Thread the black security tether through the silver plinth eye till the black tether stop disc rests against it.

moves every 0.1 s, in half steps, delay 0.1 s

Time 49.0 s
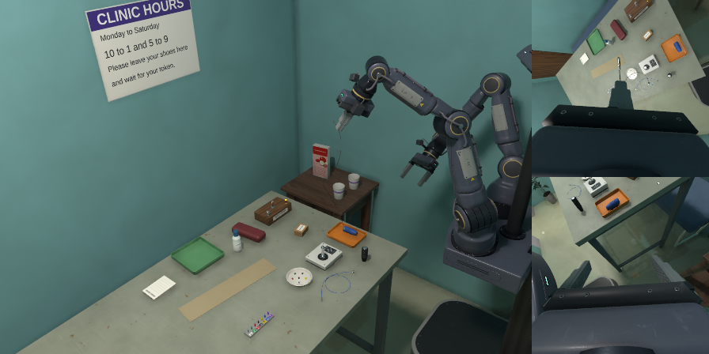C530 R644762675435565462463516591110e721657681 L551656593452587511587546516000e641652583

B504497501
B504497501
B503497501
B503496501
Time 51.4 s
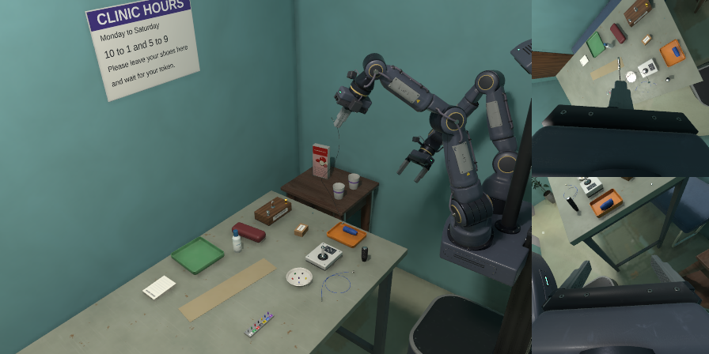C530 R643762682435565461461516591110e719657689 L551656600452587510587546517000e641652590

B501499500
hold
B501498500
B502498500
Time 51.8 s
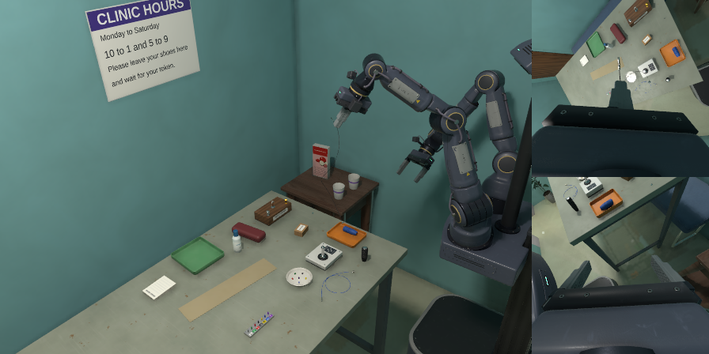C530 R643762683435565461461516591110e719657689 L550656600452587510587546517000e641652591

B502498501
B502498501
B502498501
B503497500
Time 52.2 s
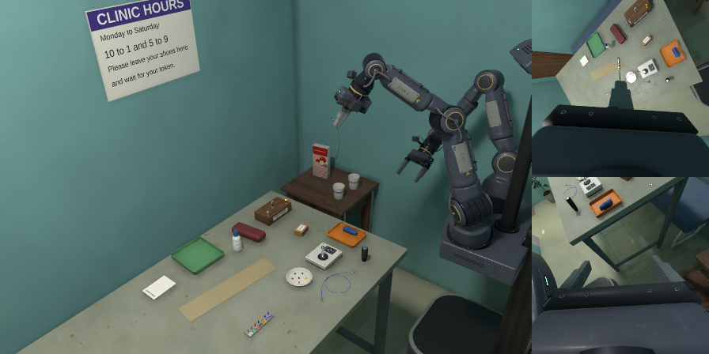C530 R642762684435565461461516591110e719657691 L550656601452587510587546517000e641652592

B503497501
B503497501
B503497501
B504497501
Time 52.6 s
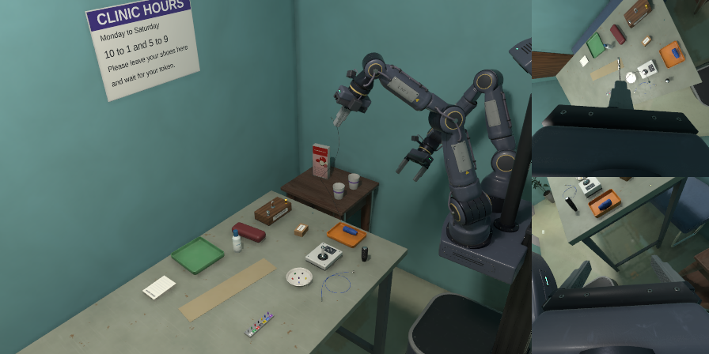C530 R642762686435565461461516591110e719657692 L550656602452587510587546517000e641652593

B504496501
B504496501
B503496501
B504496501
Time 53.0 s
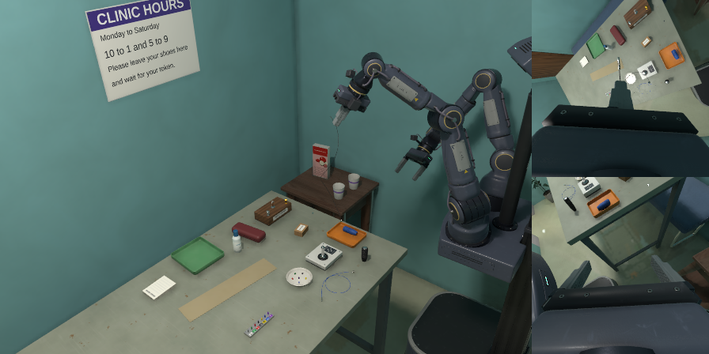C530 R642762688436565460461516591110e718657695 L550656604452587510587546517000e641652595

B504496501
B504496501
B504496501
B504496501
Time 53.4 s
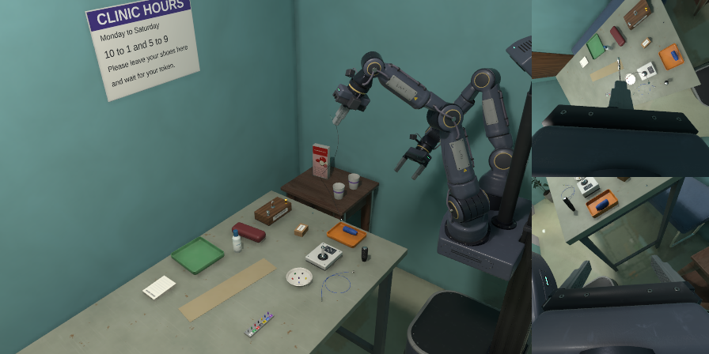C530 R641762690436565460461516590110e718657697 L550656606452587510587546518000e641652597

B504496501
B504496501
B504496501
B504496501
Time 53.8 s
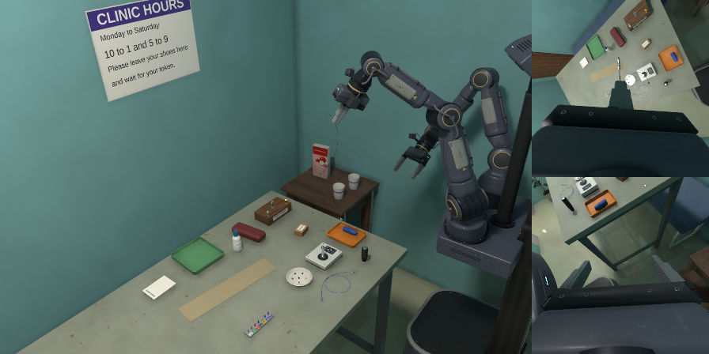C530 R641762692436565460460516590110e717657699 L550656608452587510587546518000e641652600

B504496501
B504496501
B504496501
B504497501
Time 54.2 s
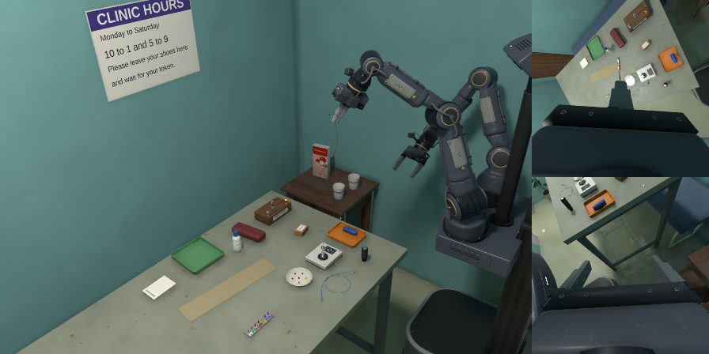C530 R641762694436565460460516590110e717657702 L550656609452587509587546518000e641652602

B504497501
B503497501
B503497501
B503497501
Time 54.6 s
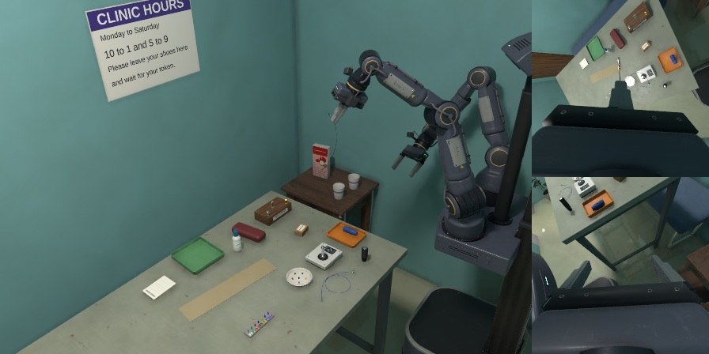C530 R640762696436565460460516590110e716657703 L549656611452587509587546518000e640652603

B503497501
B503497501
B502497500
B502498500
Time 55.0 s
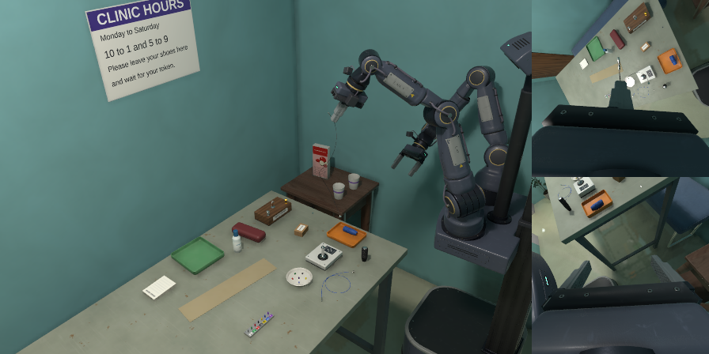C530 R640762697436565459460516590110e716657705 L549656612452587509587546519000e640652605

B502498500
hold
B501499501
B501499501
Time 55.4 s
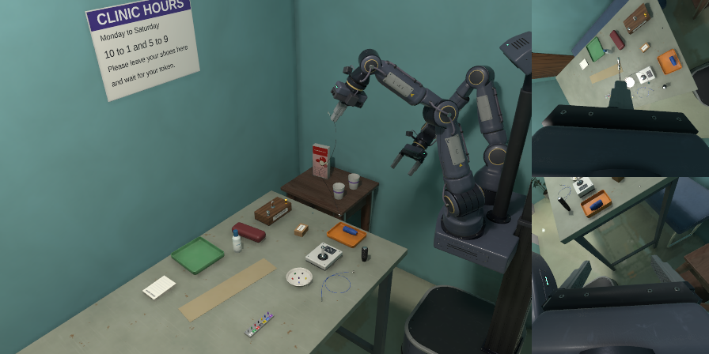C530 R640762698436565459460516590110e716657706 L549656613452587509587546519000e640652606

hold
hold
hold
B501499500
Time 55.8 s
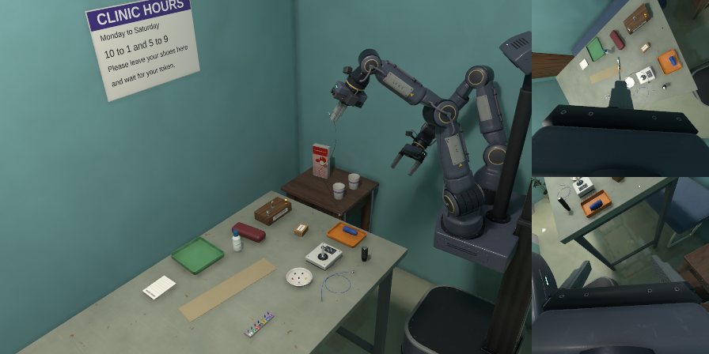C530 R640762698436565459459516590110e716657706 L549656613452587509587546519000e640652606

B503497501
B506494501
B508492502
B510490503
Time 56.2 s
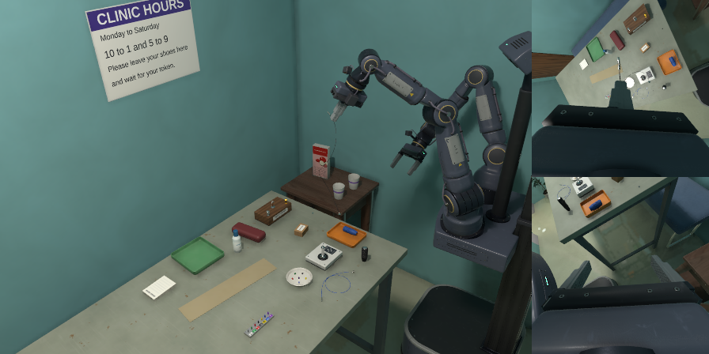C530 R639762700436565459459516590110e715657709 L549656615452587509587546519000e640652609

B511489503
B512489503
B511489503
B509491502
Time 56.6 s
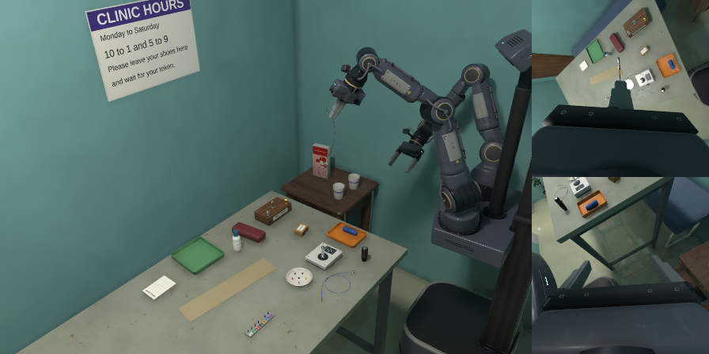C530 R638762706437565459458516589110e714657716 L549656620452587509587546520000e639652614

B507493502
B505495501
hold
hold
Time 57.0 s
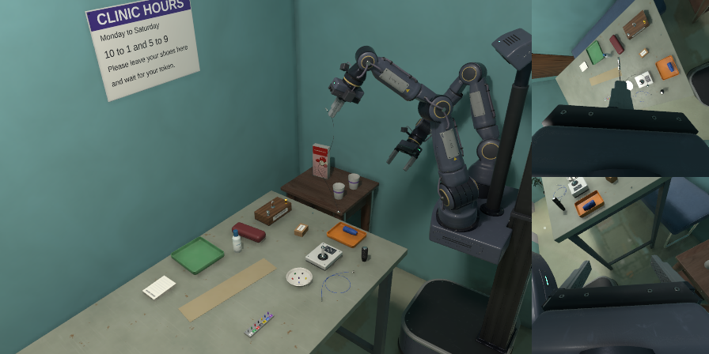C530 R637762709437565458458516589110e714657719 L548656623452587508587546520000e639652617

hold
hold
hold
hold
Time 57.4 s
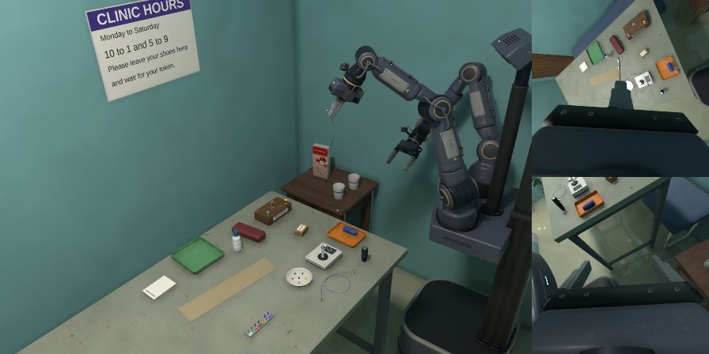C530 R637762709437565458458516589110e714657719 L548656623452587508587546520000e639652617

hold
hold
B505499501
B516498504
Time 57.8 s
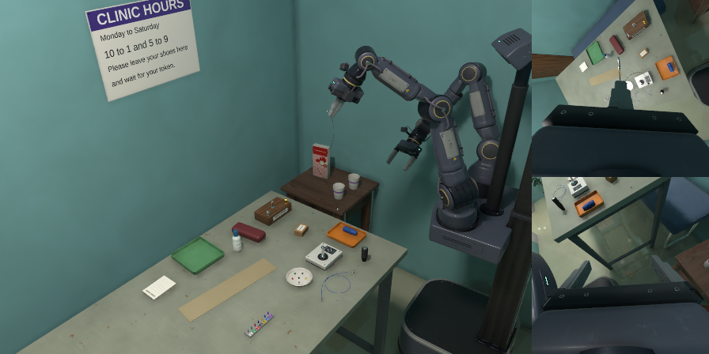C530 R637762709437565458458516589110e713657719 L548656623452587508587546520000e639652617

B529496508
B540494511
B550493513
B558492515
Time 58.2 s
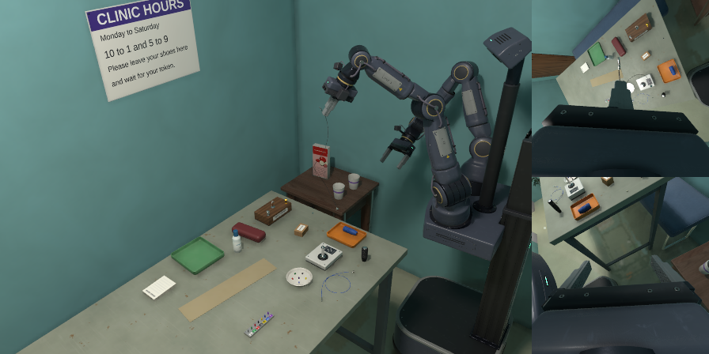C530 R627762717438565457456516588110e700657731 L540656628451587507586546522000e629652627

B563491517
B566491518
B569491519
B565491517
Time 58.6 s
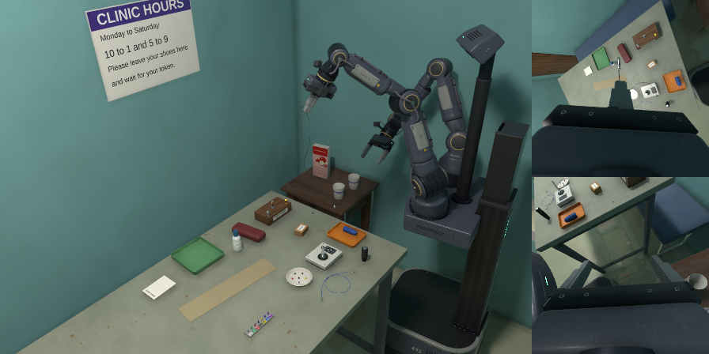C530 R604762733440565454452516586110e677657749 L522656640451587505585546526000e611652642

B563491517
B555493515
B546494512
B536495509
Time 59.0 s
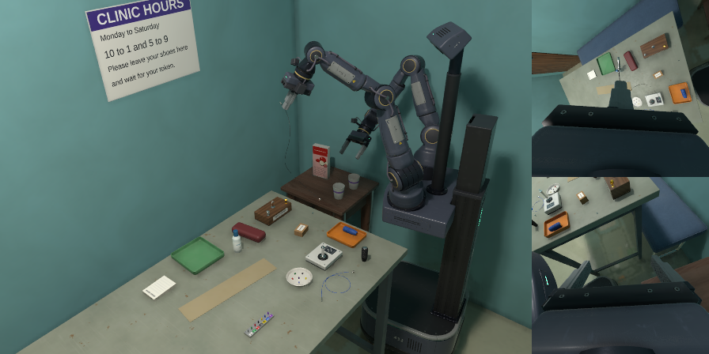C530 R583762746442565451448516584110e656657765 L505656650451587502584546530000e595652655

B525496507
B512498504
hold
hold
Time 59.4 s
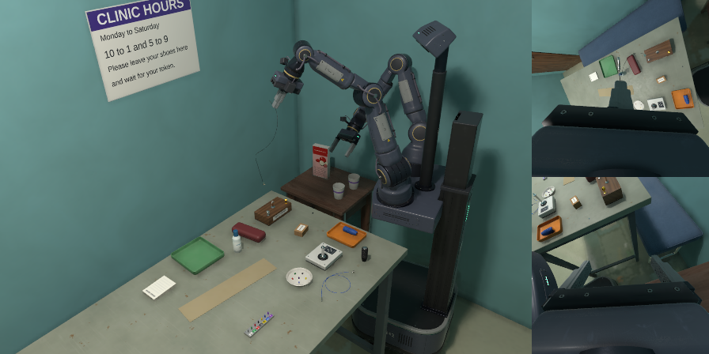C530 R575762750443565450446516583110e650657769 L499656653451587502583546532000e590651659

hold
hold
hold
hold
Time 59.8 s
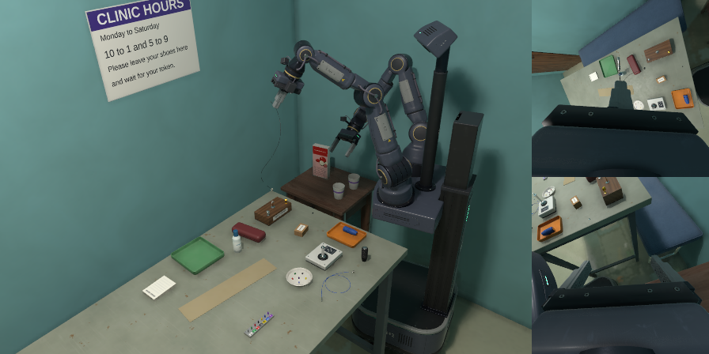C530 R575762750443565450446516583110e650657769 L499656653451587502583546532000e590652659

hold
hold
hold
hold
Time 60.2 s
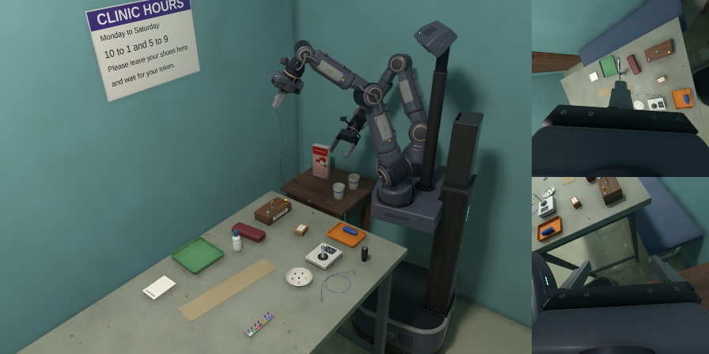C530 R575762750443565450446516583110e650657769 L499656652451587502583546532000e590652659

hold
hold
hold
hold
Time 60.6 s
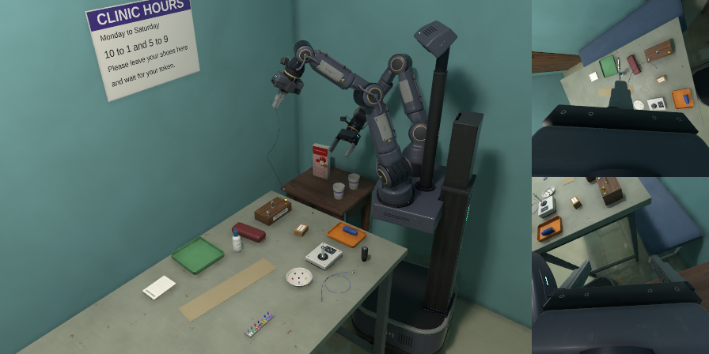C530 R575762750443565450446516583110e650657769 L499656652451587502583546532000e590652659

hold
hold
hold
hold
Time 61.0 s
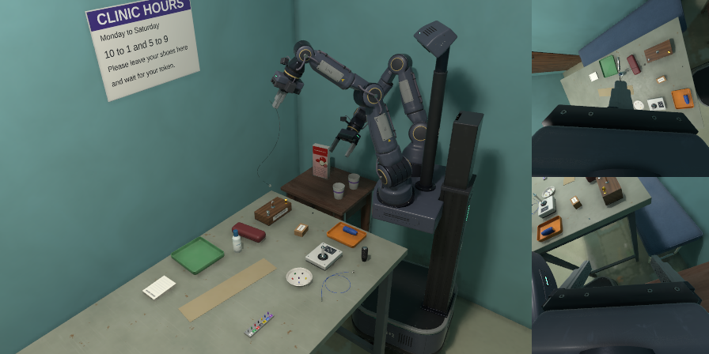C530 R575762750443565450446516583110e650657769 L499656652451587502583546532000e590652659

hold
hold
hold
hold
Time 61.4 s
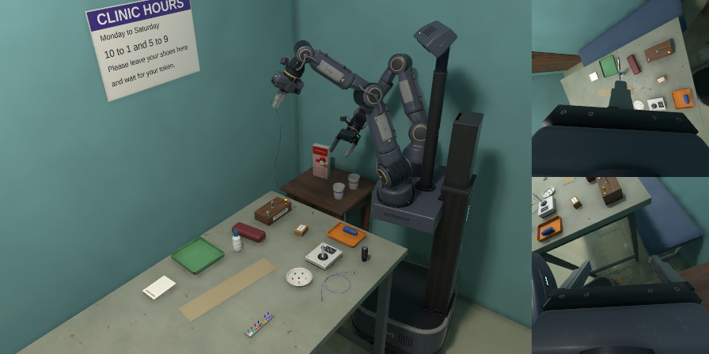C530 R575762750443565450446516583110e650657769 L499656652451587502583546532000e590652659

hold
hold
hold
hold
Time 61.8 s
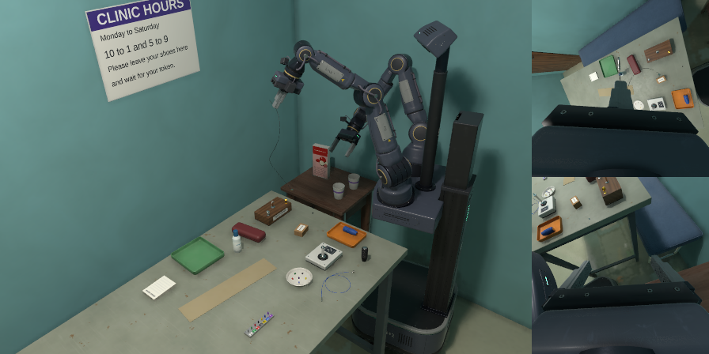C530 R575762750443565450446516583110e650657769 L499656652451587502583546532000e590652659

hold
hold
hold
hold
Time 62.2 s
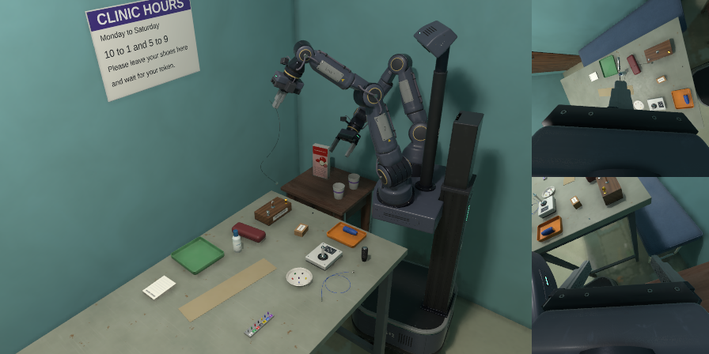C530 R575762750443565450446516583110e650657769 L499656652451587502583546532000e590652659

hold
hold
hold
hold
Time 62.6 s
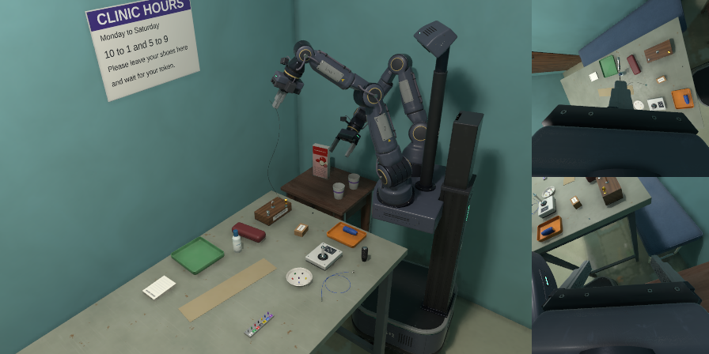C530 R575762750443565450446516583110e650657769 L499656652451587502583546532000e590652659

hold
hold
hold
hold
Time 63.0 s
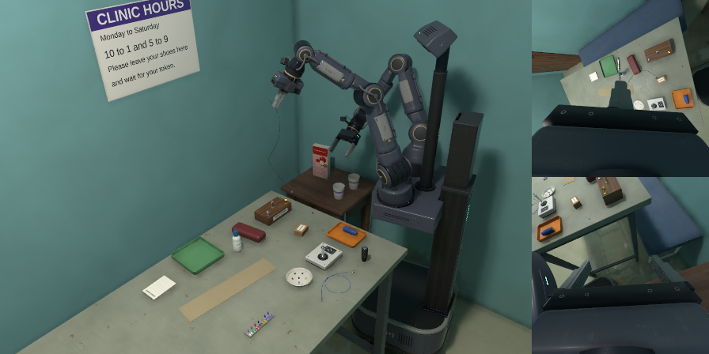C530 R575762750443565450446516583110e650657769 L499656652451587502583546532000e590652659

hold
hold
hold
hold
